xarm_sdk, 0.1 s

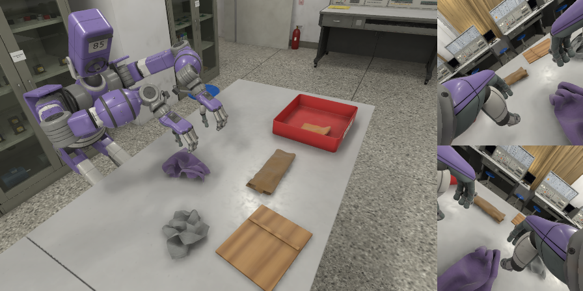R 644 -45 951, 9 3 -100, 100 3 9, 42, tips 15 19 124, 21 75 125, 4 75 125, -13 76 121. L 656 113 950, 11 -4 -99, -99 5 -11, 45, tips 15 -17 125, 21 -77 125, 4 -77 125, -12 -78 122. Base. Camera 1199 -679 1543, -44 68 -59, 85 52 -4
right.set_servo_cartesian([644.4, -45.3, 950.7, 175.0, -1.7, 92.0])
right.set_gripper_position(369)
right.move_thumb(14.9, 18.7, 124.1)
right.move_index(20.8, 75.3, 125.4)
right.move_middle(3.8, 75.3, 125.1)
right.move_ring(-12.5, 75.9, 121.3)
left.set_servo_cartesian([655.8, 113.4, 950.2, -173.8, -1.9, -93.3])
left.set_gripper_position(402)
left.move_thumb(15.1, -16.8, 124.6)
left.move_index(20.8, -77.0, 125.2)
left.move_middle(4.0, -77.4, 125.4)
left.move_ring(-12.3, -77.7, 121.5)
base.move(0.0, 0.0, 0.0)

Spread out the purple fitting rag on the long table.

right.set_servo_cartesian([629.4, -53.3, 943.0, 179.1, -1.9, 96.2])
right.set_gripper_position(372)
right.move_thumb(14.9, 18.8, 124.1)
right.move_middle(3.8, 75.6, 125.2)
left.set_servo_cartesian([672.3, 96.4, 940.6, -173.4, -1.6, -92.5])
left.set_gripper_position(640)
left.move_thumb(15.1, -1.0, 124.6)
left.move_index(20.8, -92.8, 125.2)
left.move_middle(4.0, -93.1, 125.4)
left.move_ring(-12.3, -93.0, 121.5)
base.move(0.1, 0.0, 0.0)
